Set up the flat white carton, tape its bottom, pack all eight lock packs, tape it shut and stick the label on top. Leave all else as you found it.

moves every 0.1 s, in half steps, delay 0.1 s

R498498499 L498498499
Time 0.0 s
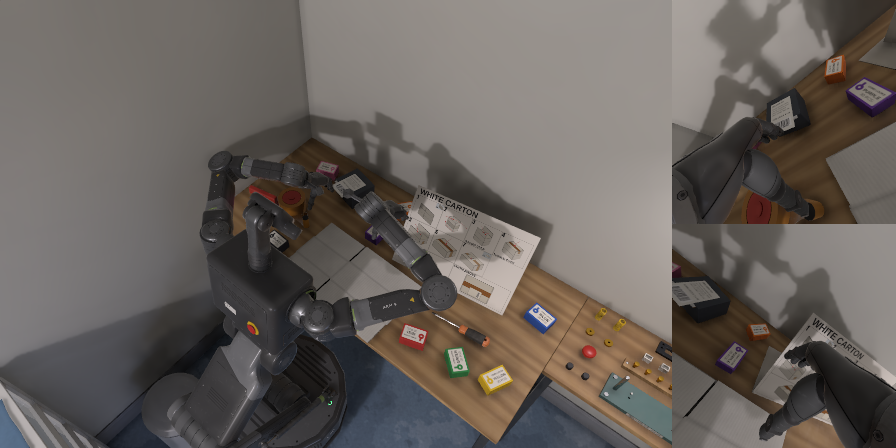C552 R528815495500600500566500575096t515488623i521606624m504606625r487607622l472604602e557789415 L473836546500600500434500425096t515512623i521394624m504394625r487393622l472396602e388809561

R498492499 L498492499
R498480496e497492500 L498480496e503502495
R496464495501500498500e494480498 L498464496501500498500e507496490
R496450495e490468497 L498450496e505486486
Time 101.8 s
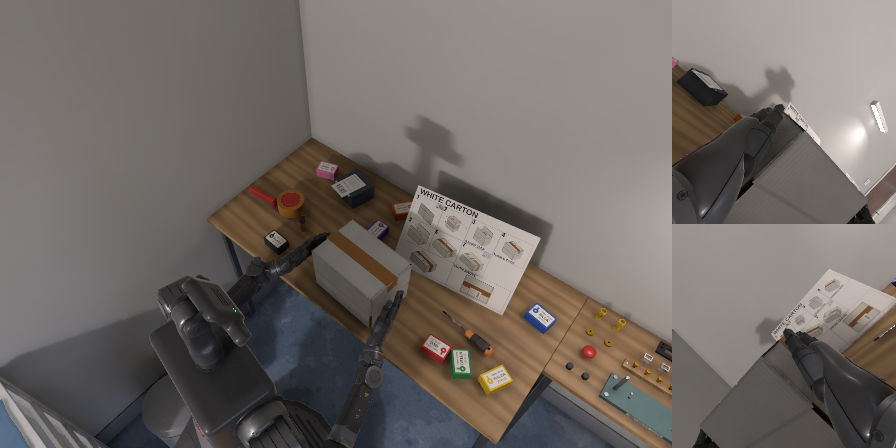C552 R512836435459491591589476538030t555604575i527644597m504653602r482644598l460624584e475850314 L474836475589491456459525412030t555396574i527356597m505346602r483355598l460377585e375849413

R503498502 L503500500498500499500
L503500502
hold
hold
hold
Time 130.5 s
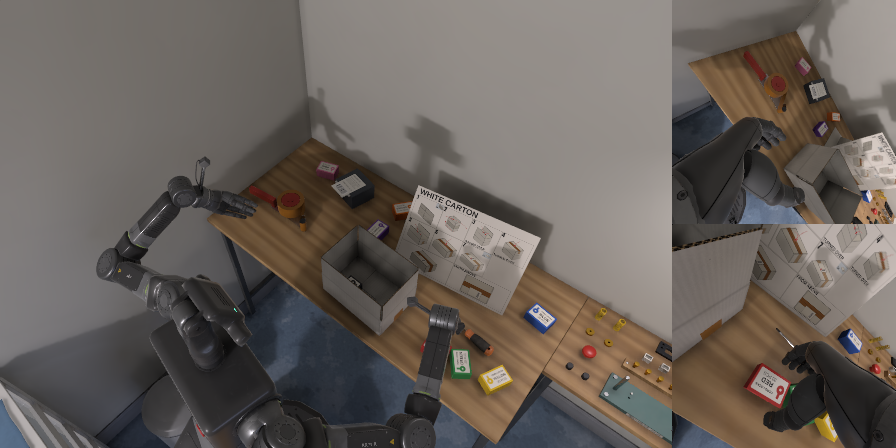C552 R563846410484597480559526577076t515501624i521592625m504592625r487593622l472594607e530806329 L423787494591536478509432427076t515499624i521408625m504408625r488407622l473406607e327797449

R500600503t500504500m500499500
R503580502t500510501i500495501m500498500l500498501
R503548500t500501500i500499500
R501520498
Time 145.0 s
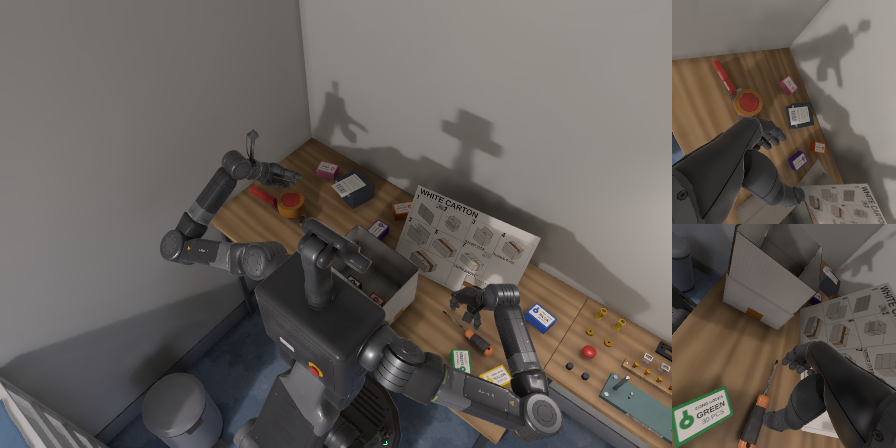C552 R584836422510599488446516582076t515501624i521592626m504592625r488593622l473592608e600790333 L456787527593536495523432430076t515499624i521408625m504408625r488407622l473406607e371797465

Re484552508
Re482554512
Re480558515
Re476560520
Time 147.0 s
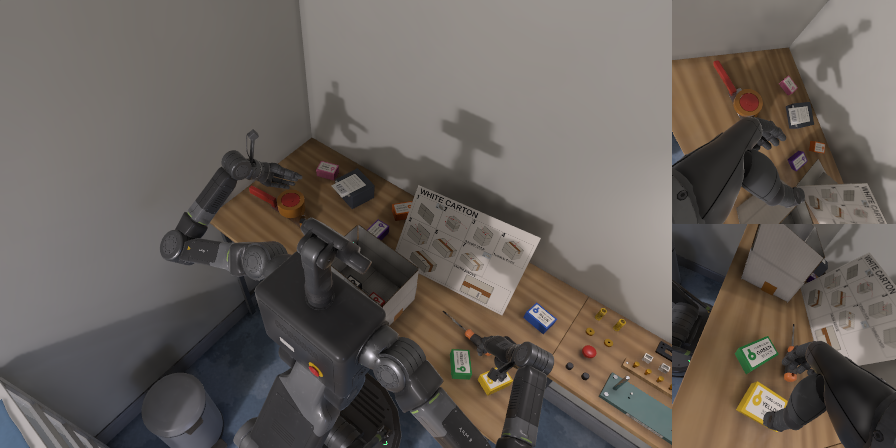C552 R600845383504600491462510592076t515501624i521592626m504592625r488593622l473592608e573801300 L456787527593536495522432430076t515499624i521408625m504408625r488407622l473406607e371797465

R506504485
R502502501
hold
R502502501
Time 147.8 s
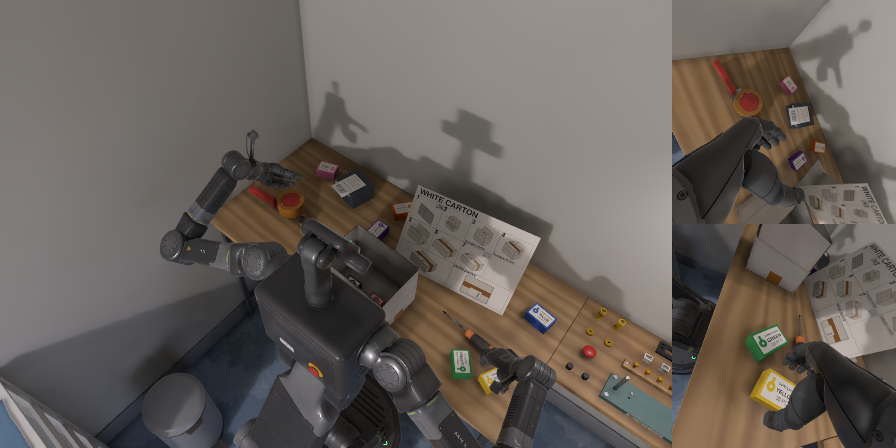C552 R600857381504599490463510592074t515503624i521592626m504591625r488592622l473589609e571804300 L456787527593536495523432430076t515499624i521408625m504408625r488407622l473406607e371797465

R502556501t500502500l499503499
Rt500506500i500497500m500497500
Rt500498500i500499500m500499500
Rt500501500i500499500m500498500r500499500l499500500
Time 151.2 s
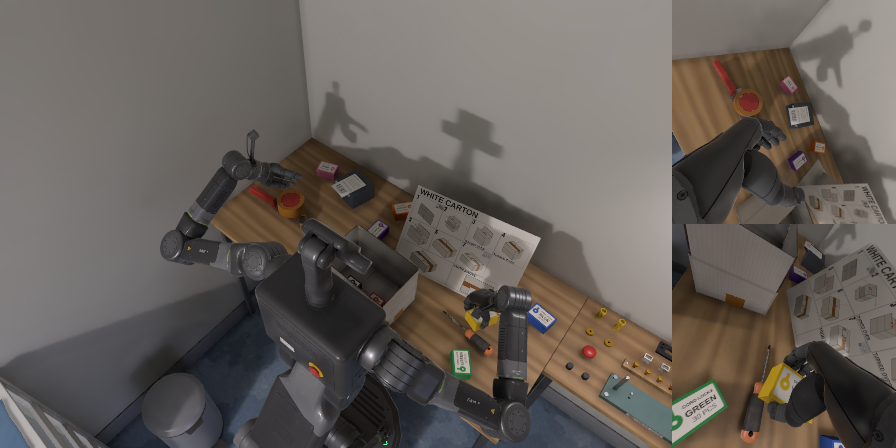C552 R591839432502598481460518590050t515515624i521580625m504580625r487580621l473585609e592816356 L456787527593536495523432430076t515499624i521408625m504408625r488407622l473406607e371797465

R376384581493488500500e527440627
R355380517496486499500e540408568
R342390466500484500500e538408537
R329404444503480502500e524422542
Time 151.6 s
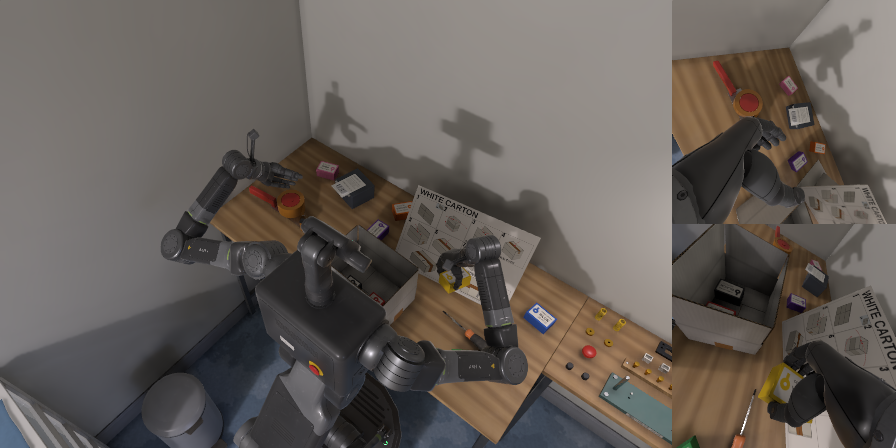C552 R570820446504597476454524586050t515515624i521580625m504580625r487580621l473585609e596806373 L456788528593536495523432430076t515499624i521408625m504408625r488407622l473406607e371797465

R321430465508478503500e499446578
R314452505510476503500e468464624
R325480562512474504500
R345502610514476505500e423484649
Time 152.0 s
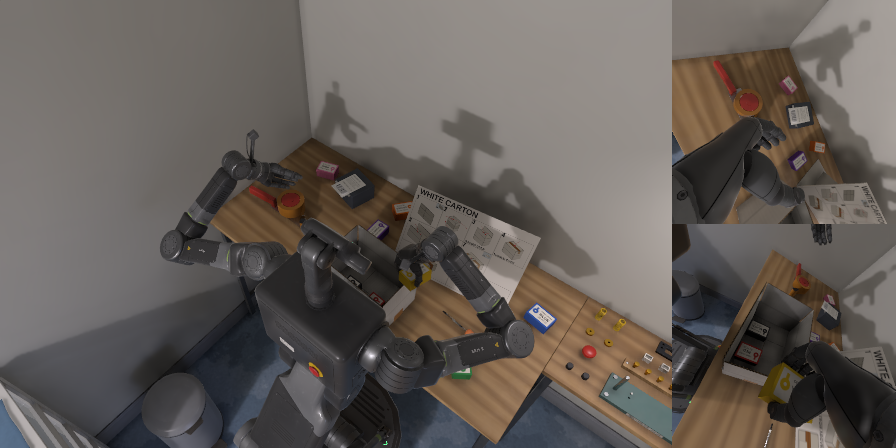C552 R532805442508598481441520578050t515515624i521580625m504580625r487580621l473585609e594794395 L456787527593536495523432430076t515499624i521408625m504408625r488407622l473406607e371796465

R374522646514480505500e418478628
R400532664514482505500e416482607
R433528632512488504500
R469516571
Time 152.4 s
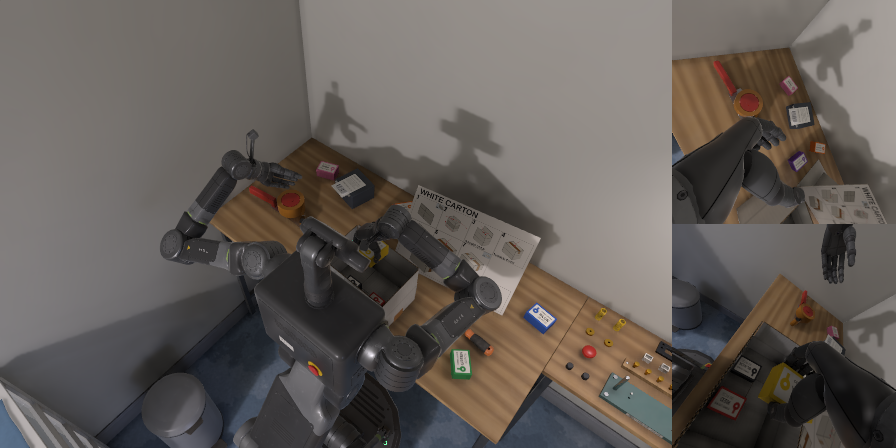C552 R508809470509599489430514571050t515515624i521580625m504580625r487580621l473585609e578790417 L456787527593536495523432430076t515499624i521408625m504408625r488407622l473406607e371797465

hold
hold
R507498497503500502500
hold
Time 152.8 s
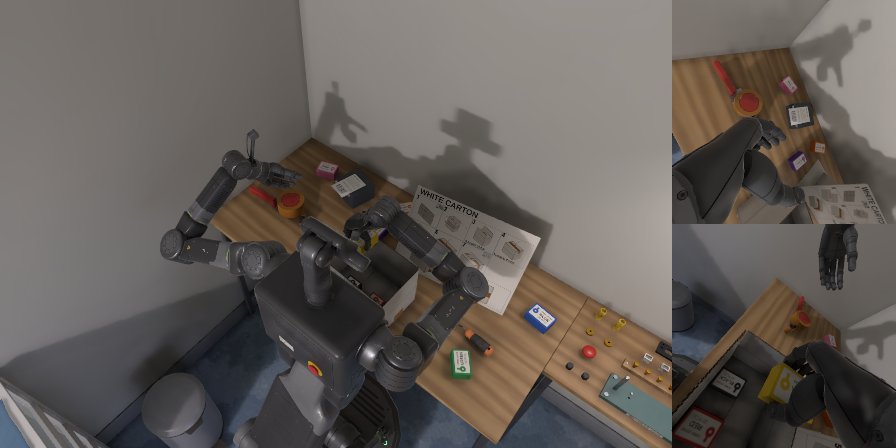C552 R506811475508599492430512570050t515515624i521580625m504580625r487580621l473585609e576790418 L456787527593536495523432430076t515499624i521408625m504408625r488407622l473406607e371796465

R502498501t498517497i500490499e514468498
Re525434496
Re530416492
Re522416494
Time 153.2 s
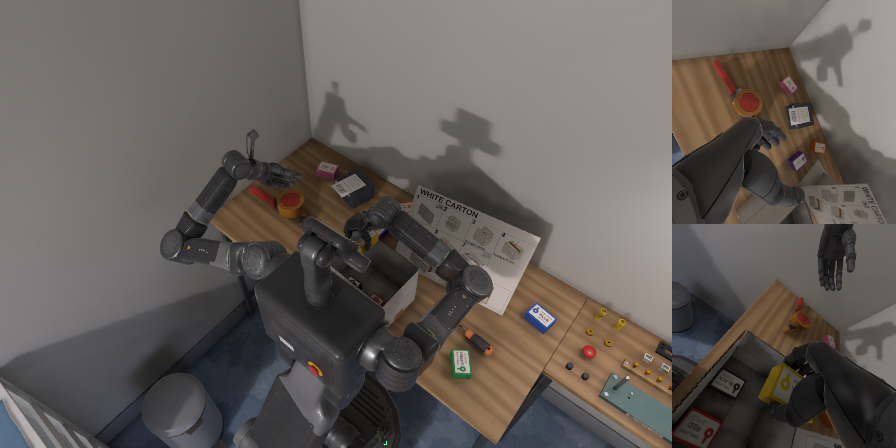C552 R506811475508599493430511570050t514515624i521580625m504580625r487580621l473585609e580781417 L456787527593536495522432430076t515499624i521408625m504408625r488407622l473406607e371797465

Re513416495
Rt501517498r501497500e510414493
Re506420492
R503498500
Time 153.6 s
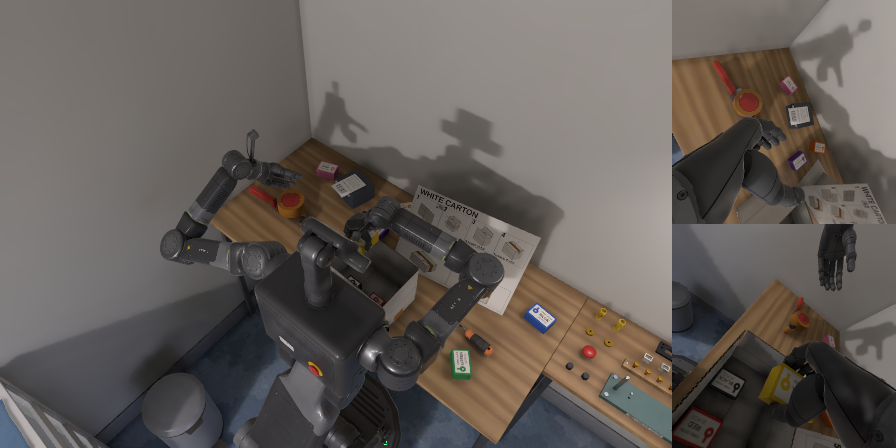C552 R506811475508599493430511570050t514515624i521580625m504580625r488580622l473585609e583765416 L456787527593536495522432430076t515499624i521408625m504408625r488407622l473406607e371796465

hold
hold
R502548501e500526503
R503600502500498500500e499552504
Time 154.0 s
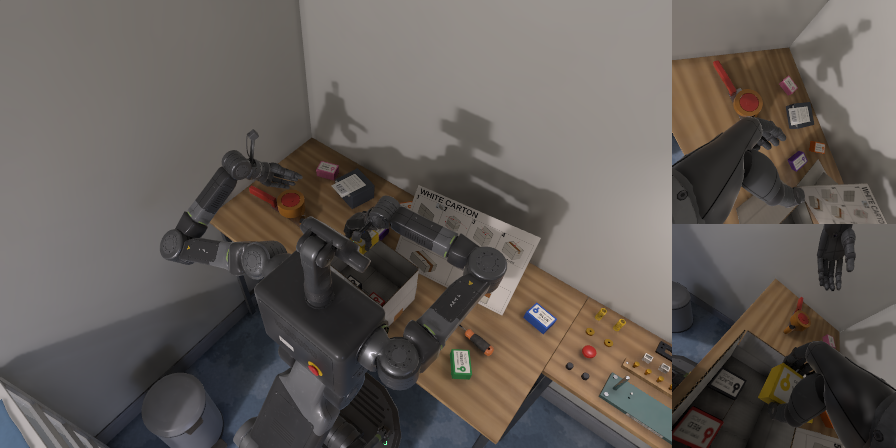C552 R506811475508599493430511570050t514515624i521580625m504580625r488580622l473585609e583763415 L456787527593536495523432430076t515499624i521408625m504408625r488407622l473406607e371796465

R505636503e495572507
R507634507e492574504
R509628509502498501500e492572501
R510622507
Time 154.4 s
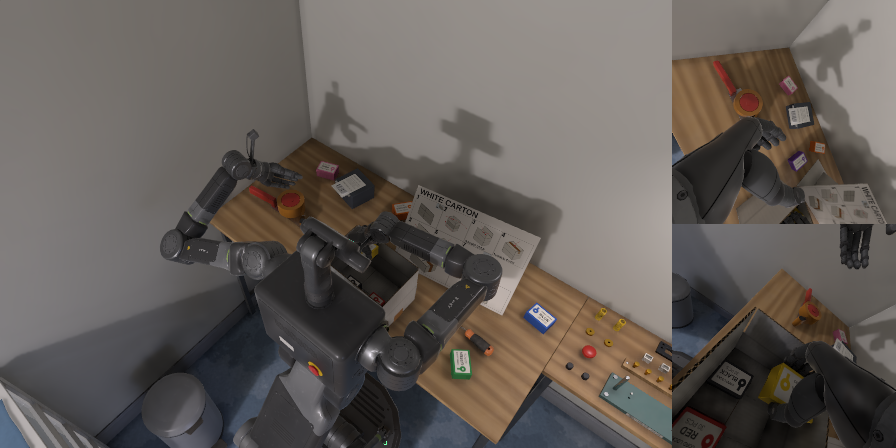C552 R506833476508599492429511570050t514515624i521580625m504580625r488580622l473585609e583774416 L456787527593536495523432430076t515499624i521408625m504408625r488407622l473406607e371797465

R510608507
R508594506
R507574505t502518497r500497500
R504556501
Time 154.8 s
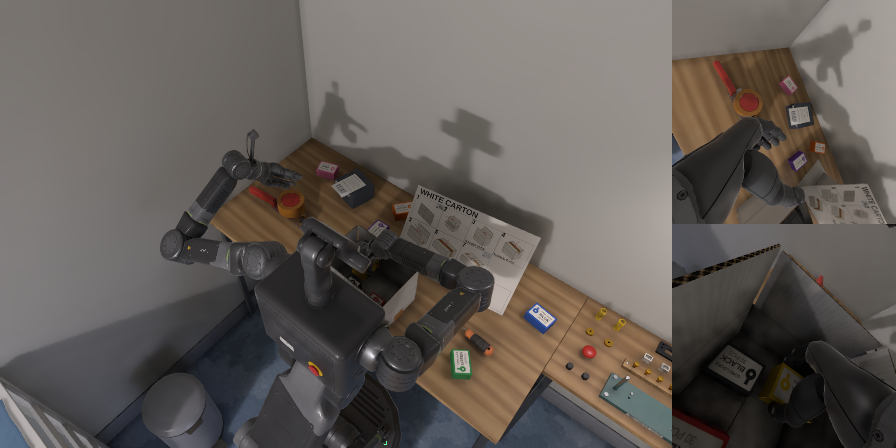C552 R508854478507599493428510569050t514515624i521580625m504580625r488580622l473585609e581787415 L456787527593536495523432430076t515499624i521408625m504408625r488407622l473406607e371797465

R503530500
hold
hold
hold
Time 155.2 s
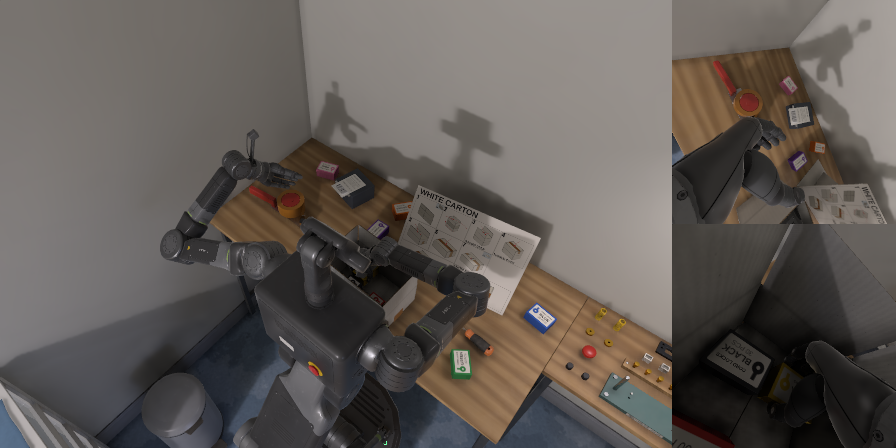C552 R508862478507600493428510569050t516515624i521580625m504580625r488579622l473585609e580792415 L456787527593536495523432430076t515499624i521408625m504408625r488407622l473406607e371797465

R501500498498500499500t500509499i500495500m500497500r500499500
Rt501500500i500499500m500499500r500499500
Rt500499500i500501500m500501500r500501500l500501500
Rt500499500i500502500m500502500r500502500l500502500
Rt500499500i500502500m500503500r500503500l501500500
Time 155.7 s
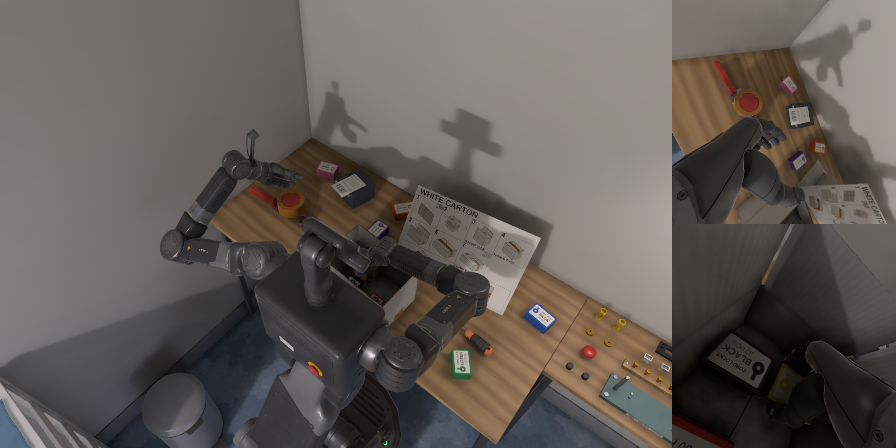C552 R508862478508599493428511569053t516513625i521581626m504580625r488580622l472585609e579792415 L456787527593536495523432430076t515499624i521408625m504408625r488407622l473406607e371797465

Rt500498500i500503500m500503500r500503500l501501500
Rt499493500i500506500m500506500r500507500l500506499
R502498501t499494500i500505500m500504500l499505499
Rt499496500l499502500
Rl500499501
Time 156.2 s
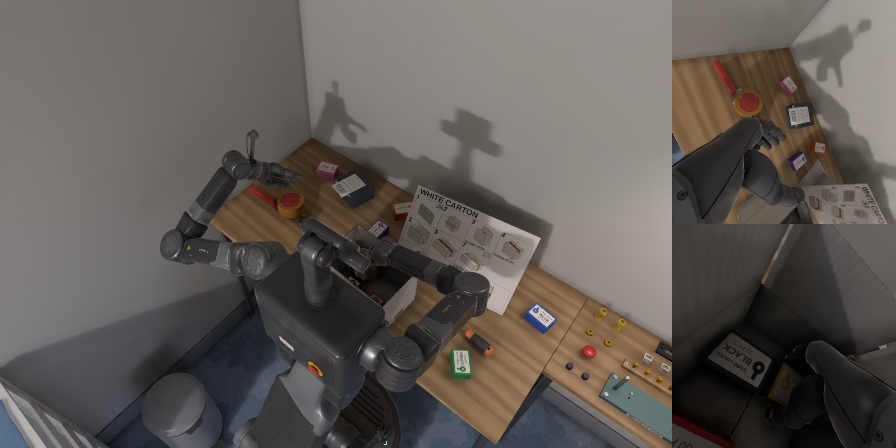C552 R508862478508599492428511569066t515506625i521587626m504587625r488588622l472591608e579792415 L456787527593536495523432430076t515499624i521408625m504408625r488407622l473406607e371797465

hold
R501498498
hold
hold
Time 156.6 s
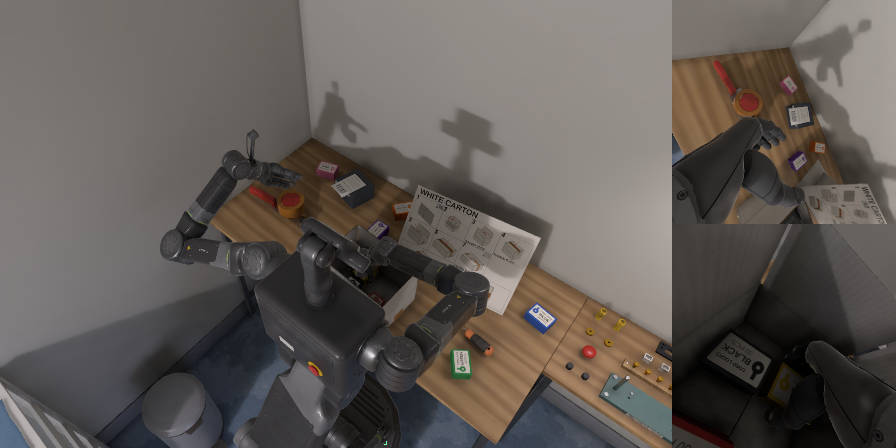C552 R508862478508599492428511569067t515506625i521588626m504587625r488588622l473588610e579792415 L456787527593536495523432430076t515499624i521408625m504408625r488407622l473406607e371797465

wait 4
R501498498
hold
hold
R500446497
R498394496t500497500i500503500m500504500r500503500l500505498e517434504
R496352495t500496500i500505500m500506500r500505500l499506498e518412506
R497350490t500496500l499506498e515410503
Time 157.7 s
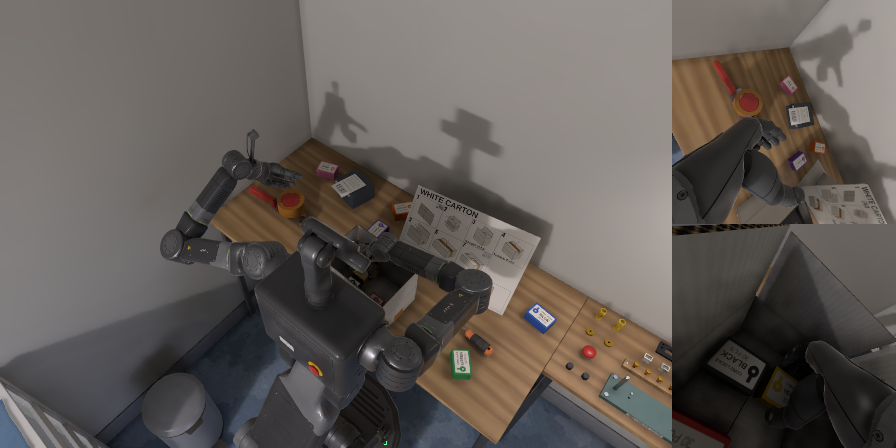C552 R508853478508599493428511569068t515505625i521588626m504588625r488589622l473588609e581787415 L456787527593536495523432430076t515499624i521408625m504408625r488407622l473406607e371797465

R511352488500504503500m500502500e520418490
R532366486502510504500
R573388484504520508500
R611416479505530511500
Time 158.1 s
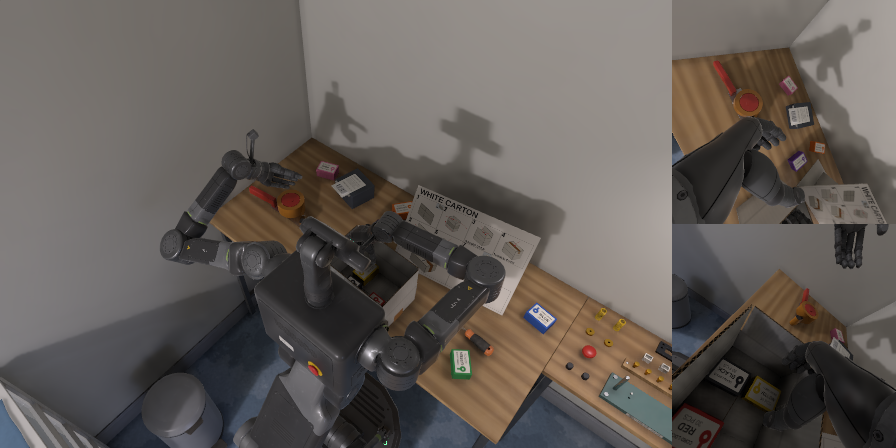C552 R511822476506600494431508572076t515501625i521592626m504592625r488593622l472594607e588768410 L456787527593536495522432430076t515499624i521408625m504408625r488407622l473406607e371796465

R648442466506544512500
R667464452506554512500e575494357
R671484436506562509500e564498342
R665498424505566506500e545502341
